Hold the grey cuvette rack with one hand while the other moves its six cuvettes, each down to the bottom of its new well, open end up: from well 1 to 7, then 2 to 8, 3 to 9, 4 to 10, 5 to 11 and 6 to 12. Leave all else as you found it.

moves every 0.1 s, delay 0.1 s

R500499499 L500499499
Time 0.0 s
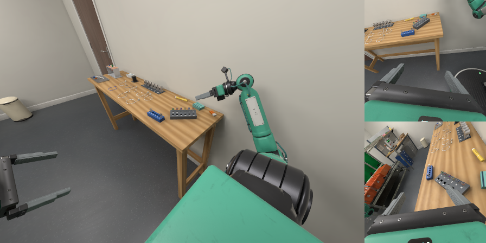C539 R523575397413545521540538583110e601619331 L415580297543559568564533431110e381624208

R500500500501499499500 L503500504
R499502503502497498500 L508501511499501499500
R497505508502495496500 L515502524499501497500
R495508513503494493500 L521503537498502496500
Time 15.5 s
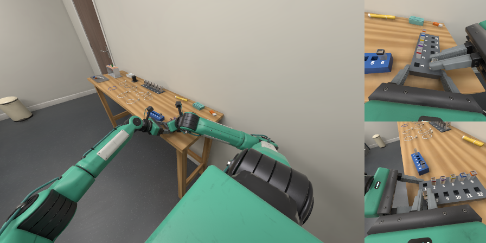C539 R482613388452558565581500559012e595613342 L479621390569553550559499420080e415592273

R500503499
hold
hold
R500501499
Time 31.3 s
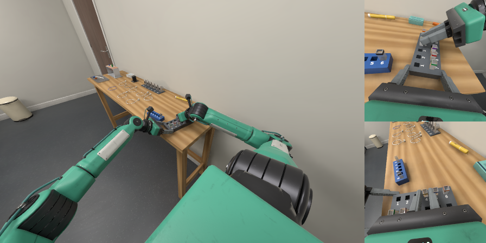C539 R494613408452559565581500559019e603606339 L479621390569553550559499419080e415592273

hold
R500499499
R500499499501500500481
hold
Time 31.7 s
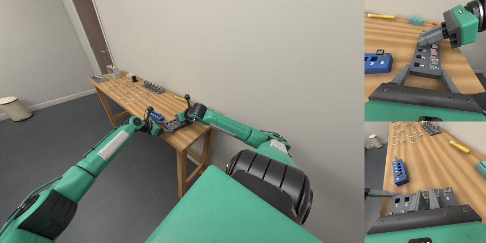C539 R493614409452559565581500559019e602606339 L479621390569553550559499419080e415592273

R500499498500500500500
R500499499
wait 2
R500498499
R500492498
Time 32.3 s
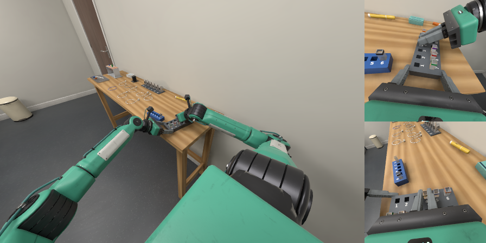C539 R493614409452559565581500559012e602606339 L479621390569553550559499420080e415592273

R500486498
R500482499
R501483498
R507488490
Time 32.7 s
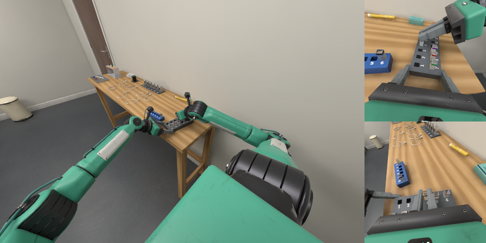C539 R493609409452559565581500559012e602604341 L479621390569553550559499419080e415592273

R513494481
R514499480
R511501484
R506502491e506503491
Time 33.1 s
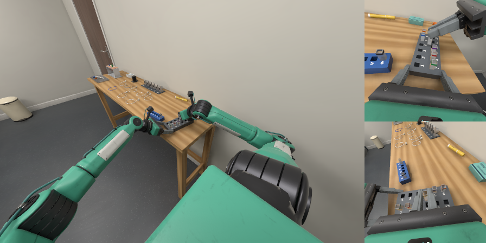C539 R497607403452559565581500559012e605606336 L479621390569553550559499420080e415592273

R502502496
hold
R500500498
hold
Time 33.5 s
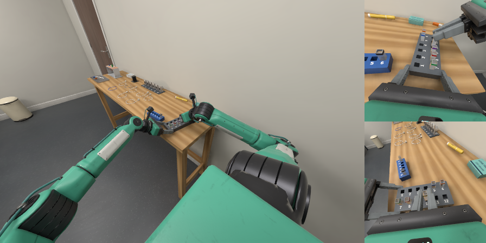C539 R499608401452559566581499559012e607607334 L479621390569553550559499420080e415592273

hold
hold
R500499499
R501500498
R501502498
